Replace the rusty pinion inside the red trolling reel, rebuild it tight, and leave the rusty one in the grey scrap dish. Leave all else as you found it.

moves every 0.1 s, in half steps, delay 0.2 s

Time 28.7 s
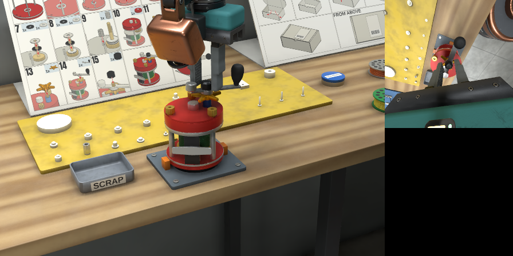C527 R502595472500600500581500442024

R503498500502654501500
R503498499502650501500
R502498499502610501500
R502498500500558500488
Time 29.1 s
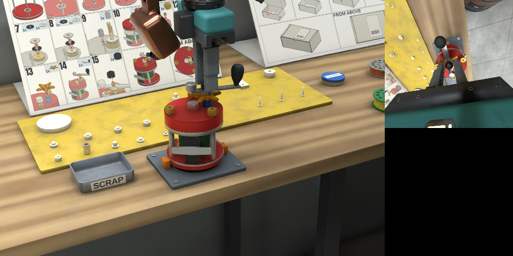C527 R502595472500600500509500400024

R502498500500482500500
R502496500500418500500
R502496500500374502500
R502496500500352502500
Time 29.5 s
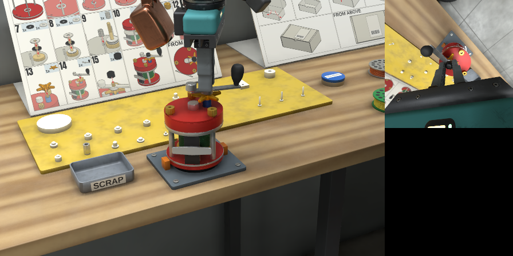C527 R502595472500600500491500400017

R502496500498346500500
R503496499500350500500
R503496499500388500500
R503496500500442500510
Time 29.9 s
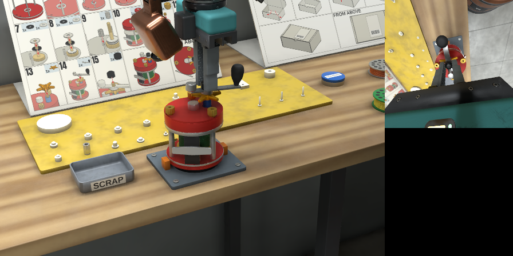C527 R502595472500600500570500428017

R503496500500518500507
R503496501500582500500
R503498501500626500500
R503498500500648500500
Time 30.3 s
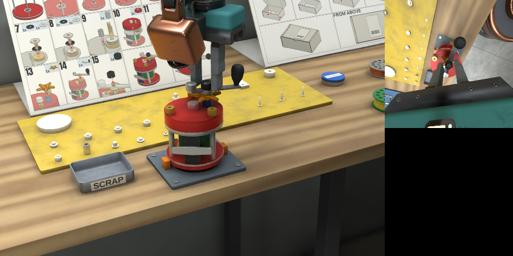C527 R502595472500600500577501436024

R503498500500654500500
R503498499500650500500
R502498499499612502500
R502496500500558502488
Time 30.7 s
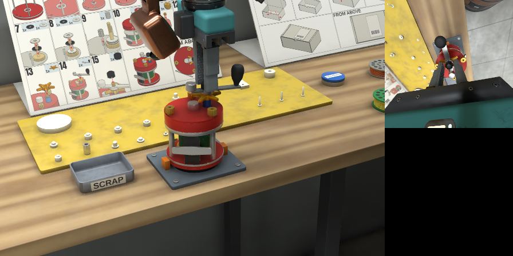C527 R502595472500600500509500400024

R502496500500482502500
R502496500500418500500
R502496500500372500500
R502496500500352500500
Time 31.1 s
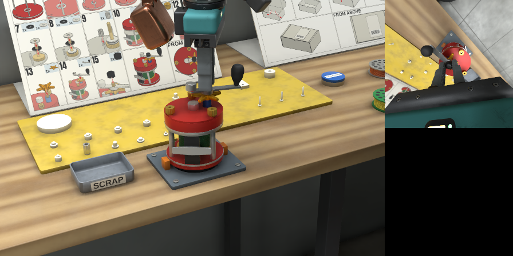C527 R502595472500600500491500400017

R502496500500346500500
R503496499500352500500
R503496499500390500500
R503496500500434500500
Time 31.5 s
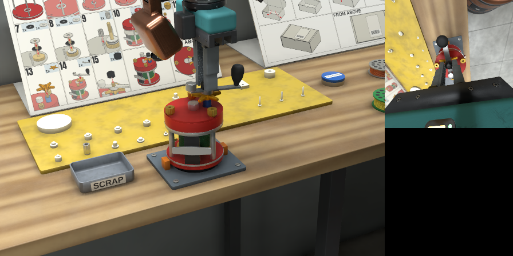C527 R502595472500600500562500422017

hold
hold
hold
hold
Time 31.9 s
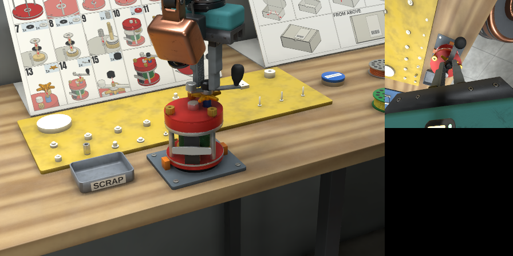C527 R502595472500600500587500451017

R503496501500546500510
R503496501500592500507
R503496501500632500500
R503498500501650502500
